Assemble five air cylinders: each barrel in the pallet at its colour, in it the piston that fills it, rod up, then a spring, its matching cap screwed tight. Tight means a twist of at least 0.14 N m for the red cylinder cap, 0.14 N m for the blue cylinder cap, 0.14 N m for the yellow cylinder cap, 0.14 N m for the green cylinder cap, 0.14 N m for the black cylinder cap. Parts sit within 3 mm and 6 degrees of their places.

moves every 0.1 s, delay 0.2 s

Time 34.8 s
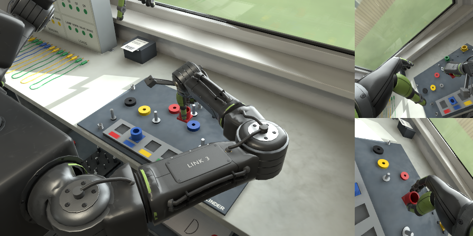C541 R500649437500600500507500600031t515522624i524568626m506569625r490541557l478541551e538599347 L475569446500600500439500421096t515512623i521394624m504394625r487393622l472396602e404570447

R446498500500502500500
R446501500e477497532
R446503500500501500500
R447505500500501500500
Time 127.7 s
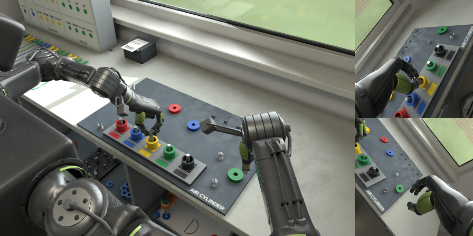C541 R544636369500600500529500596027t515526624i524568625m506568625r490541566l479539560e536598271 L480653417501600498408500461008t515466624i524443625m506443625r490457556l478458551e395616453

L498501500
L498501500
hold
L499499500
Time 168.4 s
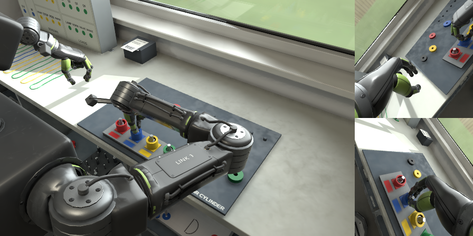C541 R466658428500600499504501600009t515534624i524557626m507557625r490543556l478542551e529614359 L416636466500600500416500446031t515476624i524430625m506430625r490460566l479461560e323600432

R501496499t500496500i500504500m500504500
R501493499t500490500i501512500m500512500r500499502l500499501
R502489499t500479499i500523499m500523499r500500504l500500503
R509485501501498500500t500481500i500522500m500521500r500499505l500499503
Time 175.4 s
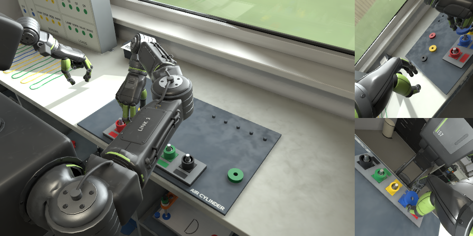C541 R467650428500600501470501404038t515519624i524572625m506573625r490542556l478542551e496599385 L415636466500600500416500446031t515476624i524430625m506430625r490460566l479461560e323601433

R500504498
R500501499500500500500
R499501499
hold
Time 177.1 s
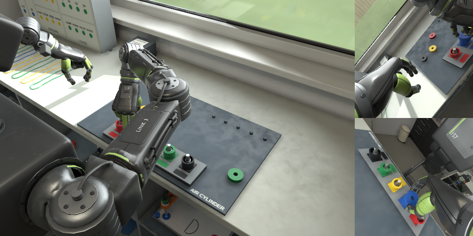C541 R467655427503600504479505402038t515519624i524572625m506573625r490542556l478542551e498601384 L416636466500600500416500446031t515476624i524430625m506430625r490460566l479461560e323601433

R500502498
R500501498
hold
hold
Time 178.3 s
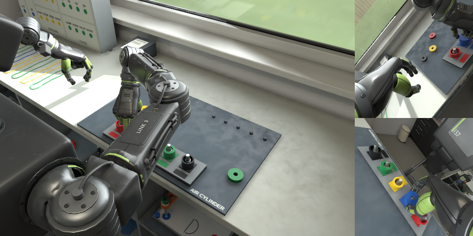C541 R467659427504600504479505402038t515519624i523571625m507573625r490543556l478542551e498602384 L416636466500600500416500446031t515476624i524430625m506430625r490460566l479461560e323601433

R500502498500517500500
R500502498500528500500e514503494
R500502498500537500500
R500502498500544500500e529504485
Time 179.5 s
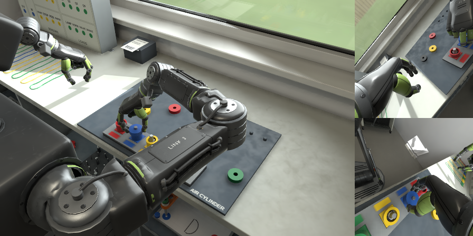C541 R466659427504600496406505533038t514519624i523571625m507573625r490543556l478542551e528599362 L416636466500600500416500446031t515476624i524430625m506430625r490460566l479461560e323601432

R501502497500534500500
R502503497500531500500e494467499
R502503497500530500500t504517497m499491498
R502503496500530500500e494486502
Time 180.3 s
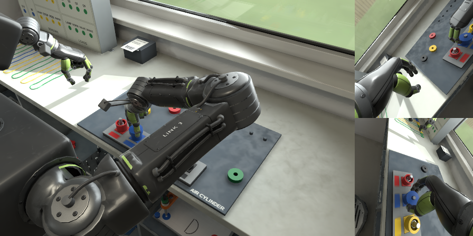C541 R466659427499600495475504597038t516520624i523572625m506574626r490543556l478542551e529586359 L416636466500600500416500446031t515476624i524430625m506430625r490460566l479461560e323600433

R501502497500550499500
R501502497500552499500t500516496i500490498
R501502497499551500500e468507530
R501502497499551500500
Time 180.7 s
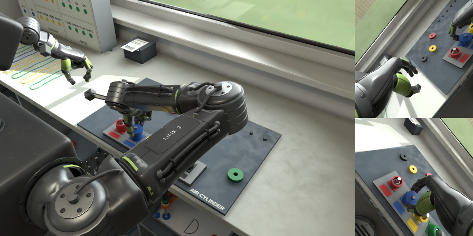C541 R466659428496600498545504589038t517520624i523573625m507574626r490543556l478542551e522592368 L415636466500600500416500446031t515476624i524430625m506430625r490460566l479461560e323600432

R501502497500548499500e466509526
R500501497500543499500e474518519
R500501497499533499500e481523514
R500501497499522499500
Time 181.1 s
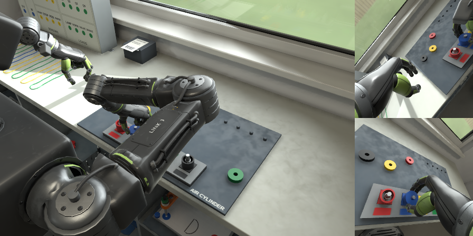C541 R467659428495600502592504539038t516520624i524572625m507573626r490543556l478542551e510597378 L416636466500600500416500446031t515476624i524430625m506430625r490460566l479461560e323601433

R500501497499512500500
hold
R500501497500501500500
hold
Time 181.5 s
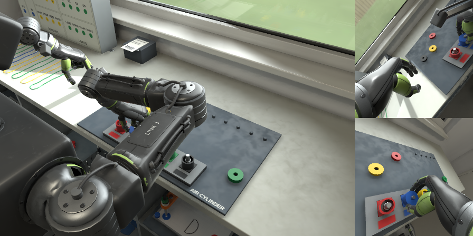C541 R467659427495600502598505518038t516520624i524572625m506573626r490543556l478542551e507601380 L416636466500600500416500446031t515476624i524430625m506430625r490460566l479461560e323600433

Rt500515497i499492499
Rt500507499i499497500m500496499
R500500497t500499500i500501500m500501500
R500499497t500497500i500502500m500503500
R500498498t500496500i500504500m500504500
R500497498500494499500t499491500i500510500m500510500r500498502l500499501
R499496498500486499500t499493500i500510500m500508500r500499504l501498505
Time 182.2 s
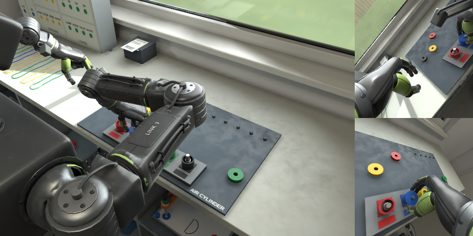C541 R467659427495600502598505518043t516517624i524574625m507575626r490543556l478542551e507601380 L416636466500600500416500446031t515476624i524430625m506430625r490460566l479461560e323600433

R499496498501476499500i500506500l500498504
R500496499501466499500r500499506l501499506
R500495498501458499500r500499505e525486482
R499495498501452499500r500499505l501499504e529486477
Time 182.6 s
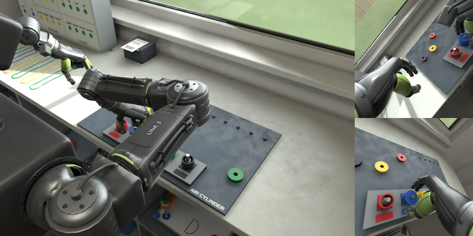C541 R466658427497600501590503544059t515510624i524584625m507584626r490541560l478540555e512598377 L416636466500600500416500446031t515476624i524430625m506430625r490460566l479461560e323600432

R499497498501450499500m500499499r500500502l500500502e531491473
R500498498501450499500r500500502
R501499497501450500500r500500501e528496469
R501499498500449500500
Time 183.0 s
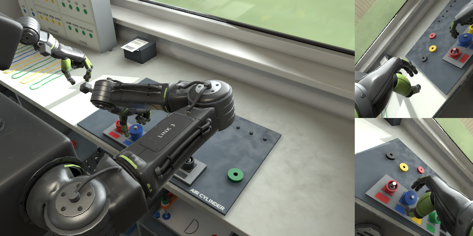C541 R466657427499600500538501593059t515510624i524583625m507583625r490540565l479539559e525593365 L416636466500600500416500446031t515476624i524430625m506430625r490460566l479461560e323600432

R501499498500455500500e514488480
R501499499501462501500
R501499500500466501500
R501499500500468501500
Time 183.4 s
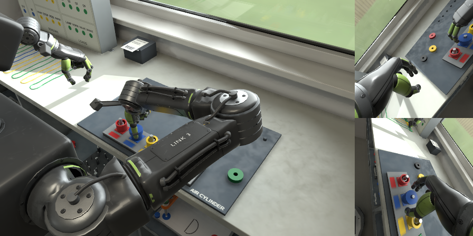C541 R466657426501600500469501595059t515510624i524583625m507583625r490540566l478539559e532589356 L416636466500600500416500446031t515476624i524430625m506430625r490460566l479461560e323600432

R501498500501469501500
R501499499501469501500e503529500
R501499499500468501500
R501499499500463500500
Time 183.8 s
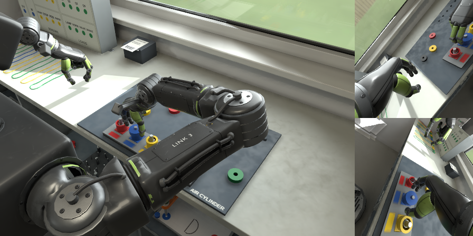C541 R467657427501600500428500569059t515510624i524583625m507583625r490540566l478539559e533595355 L416636466500600500416500446031t515476624i524430625m506430625r490460566l479461560e323601432

R500498500500458500500
R500500500500454500500
R500499500500451500500
R500499500500449500500e464504533
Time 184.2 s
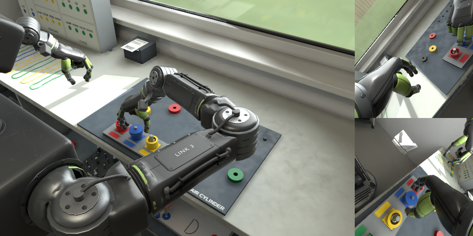C541 R467657427500600500402500519059t515510624i524583625m507583625r490540566l478539559e527606363 L416636466500600500416500446031t515476624i524430625m506430625r490460566l479461560e323601432

R500499500500449500500
R501500499500449500500
R501501499500449500500e455494528
R501502500501454499500
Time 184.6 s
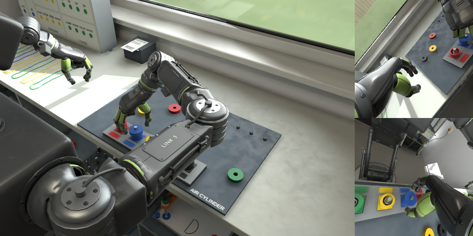C541 R467657427499600500416499446059t515510624i524583625m507583625r490540566l478539559e511607377 L416636466500600500416500446031t515476624i524430625m506430625r490460566l479461560e323600432

R500503500501460499500
R501504499501470499500
R501503499501480498500
R501502499500490498500
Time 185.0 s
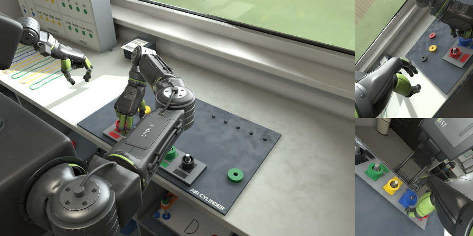C541 R466658428498600500461499408059t515510624i524583625m507583625r490540566l478539559e499606383 L415636466500600500416500446031t515476624i524430625m506430625r490460566l479461560e323600432

R501500499500497499500
hold
hold
Rt500506500i499495500m500495500
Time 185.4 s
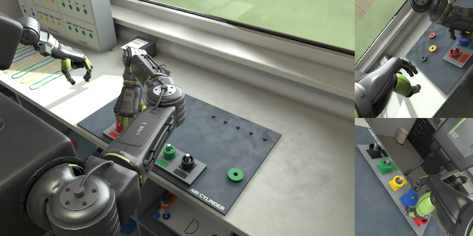C541 R467659428500600500479500402059t515510624i524583625m507583625r490540566l478539559e495606385 L416636466500600500416500446031t515476624i524430625m506430625r490460566l479461560e323600433

hold
R500499498i500495500
Rt500504500i500495500m500496500
Rt500504500i500495500m500496500
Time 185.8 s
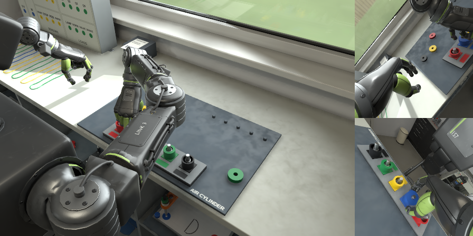C541 R467659428500600500479500402049t515515624i524579625m507578625r490540566l478539559e495606385 L416636466500600500416500446031t515476624i524430625m506430625r490460566l479461560e323600432

Ri500495500m500496500
Rt500504500i500495500m500496500
Ri500501500m500501500
R500499499500503500500t500505500i500498500m500499500r500500499
R500500499500511500500t501511498i499495499m500495499r500500497l500500498e504499498
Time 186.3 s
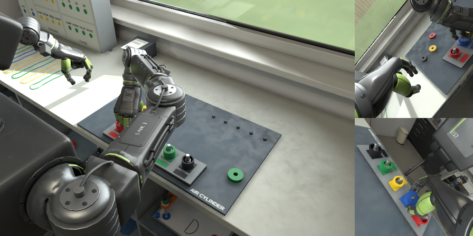C541 R467659428500600500479500402041t515518624i524574626m507574625r490540566l478539559e495606385 L416636466500600500416500446031t515476624i524430625m506430625r490460566l479461560e323600432

R501501498500521500500t501516497i499490498m499492498l501500497
R501501498501531500500r500500497
R501502497501540500500t502516497i499489498m500491498r500500497l501501498
R501502497500546500500r500500497l501500498e538506478
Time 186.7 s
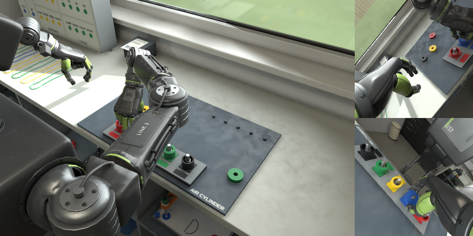C541 R467659428500600500457500410038t514520624i524573625m506574625r490540563l479539557e501606383 L415636466500600500416500446031t515476624i524430625m506430625r490460566l479461560e323601433

R501502498500549500500i499490498r500500497l500500498
R501502497500551500500t503517496r500500497l500500498
R501503497500552500500e540501466
R501503497500551500500t504517496r500501497l500501498
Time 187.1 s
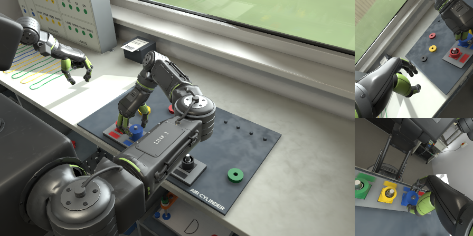C541 R467659427501600500409501458038t514520624i524573625m507573625r490540560l479540555e518609371 L416636466500600500416500446031t515476624i524430625m506430625r490460566l479461560e323600433

R501502497500549500500
R501502497500545500500e522483475
R501503496500542500500t505516497r500501499l500501499e515472482
R501503496500538500500e508470489
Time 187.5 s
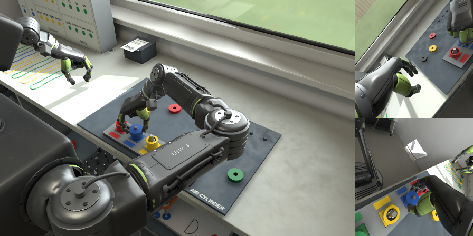C541 R467659427501600500405501530038t514521624i524573625m507574625r490541557l478541552e531604359 L416636466500600500416500446031t515476624i524430625m506430625r490460566l479461560e323600432

R501503496500534500500e504476493
R500503495500531500500i498490498r499501499l500500499e503493495
R500503495500533499500e503515497
R500503496499537499500e500528502 Le500501500
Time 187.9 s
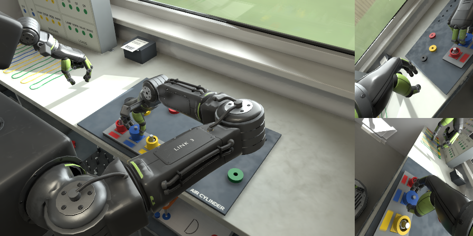C541 R466659427500600500434500576038t515521624i524573625m507574625r490542557l478542551e533594355 L415636466500600500416500446031t515476624i524430625m506430625r490460566l479461560e323600432

R500503496499541500500
R500503497500545499500
R500503497500549499500
R499503497499551499500e471509533
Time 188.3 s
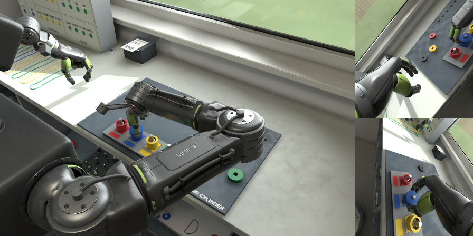C541 R466659427499600500485500599037t516522624i524574625m507574625r490542556l478542551e531603358 L416636466500600500416500446031t515476624i524430625m506430625r490460566l479461560e323601432

R499502497499551499500
R499502497499551499500e463510533
R499503497499550499500e460497532
R499502497499544499500e464484527
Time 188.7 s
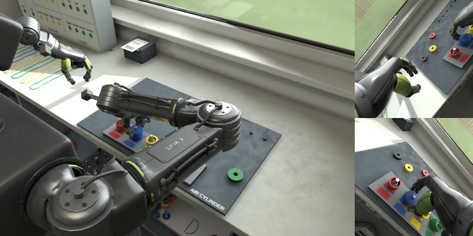C541 R466660427499600501558500582037t517522624i524574625m507574625r490542556l478542551e518607372 L416636466500600500416500446031t515476624i524430625m506430625r490460566l479461560e323600432

R499502498499538499500t500515497r500501500
R499502498499528499500
R499502497499518500500
R499502497499509500500
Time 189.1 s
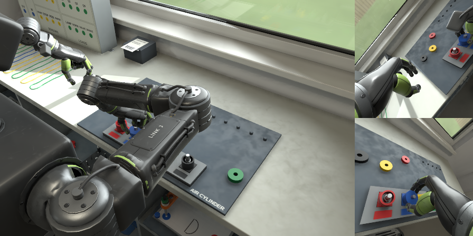C541 R466660427500600501595500533037t517521624i524574625m507573625r490543556l478542551e506604380 L415636466500600500416500446031t515476624i524430625m506430625r490460566l479461560e323601433

hold
hold
Rt500511498i499492499m500494499
R499501497t500503500i500498500m500498500
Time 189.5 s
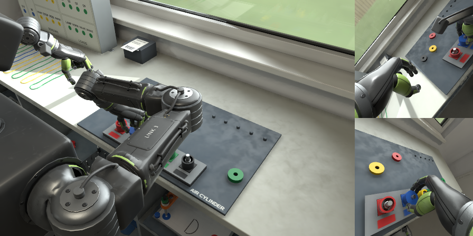C541 R466660427500600500598500521037t517521624i524574625m507573625r490543556l478542551e505605381 L416636466500600500416500446031t515476624i524430625m506430625r490460566l479461560e323601433

R499500497t500499500i500501500m500501500
R499499498500498501500t500497500i500503500m500503500
R499498498500492501500t500494500i500505500m500505500e504494498
R500496498500483500500t499489500i499509500m500510500r500499502l500499501
R501495498500473500500t499492500i499509500m500509500r500498506l501498505e516484492
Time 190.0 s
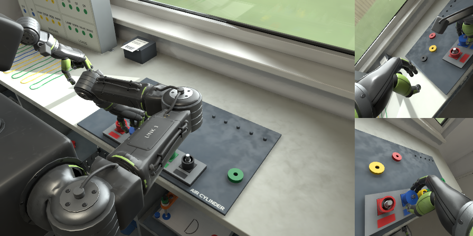C541 R466660427500600500597500524042t517519624i524577625m507576625r490543556l478542551e506604380 L416636466500600500416500446031t515476624i524430625m506430625r490460566l479461560e323600433

R501496498500464500500i500504500m500504500r500499504e522479486
R501495498501456500500t499499500r500497504l501498504e530482479 Le499501499
R501495497500452501500i500498500r500499505l501500504e534488473
R501496498500450501500e535492469
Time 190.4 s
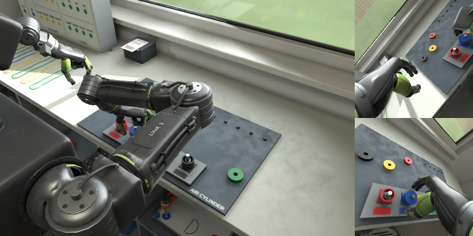C541 R466658427500600500577500564060t516510624i524585626m507585625r490541561l478539555e515597374 L416636466500600500416500446031t515476624i524430625m506430625r490460566l479461560e323601433

R501500498500450501500i500499500l500500503e532497468
R501499498500451501500r500500502
R501499498500452501500r500500501
R501499499501458501500e515494480
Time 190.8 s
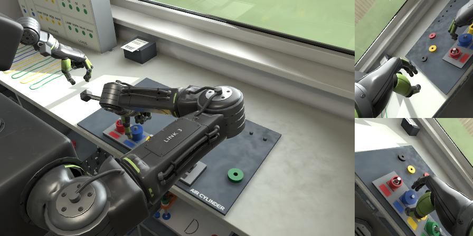C541 R466658426501600499512501599059t515510624i524583626m507584625r490540565l479539559e529594361 L416636466500600500416500446031t515476624i524430625m506430625r490460566l479461560e323600432

R501499500501463501500
R501499500500466501500
R501499500500467501500
R501498500500468501500
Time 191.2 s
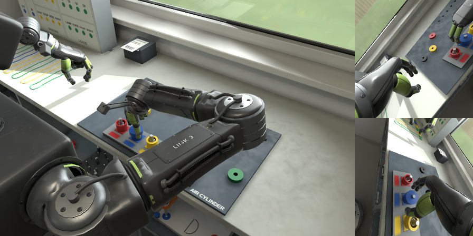C541 R466658426501600500452501588059t515510624i524583626m507584625r490540566l478539560e533592355 L416636466500600500416500446031t515476624i524430625m506430625r490460566l479461560e323600432

R501499499500467501500
R501500499500463501500
R501499499500459501500e487523518
R500499500501455501500
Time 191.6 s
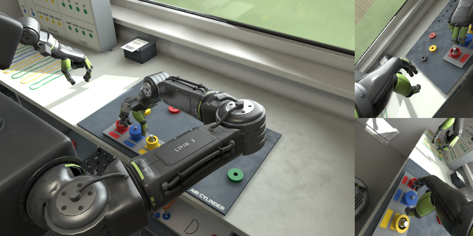C541 R467657427500600499416501554059t515510624i524583626m507584625r490540566l478539560e532600357 L416636466500600500416500446031t515476624i524430625m506430625r490460566l479461560e323600432

R500499500501452500500
R500499499500450500500e466506534
R500499499500449500500
R500499500501449500500
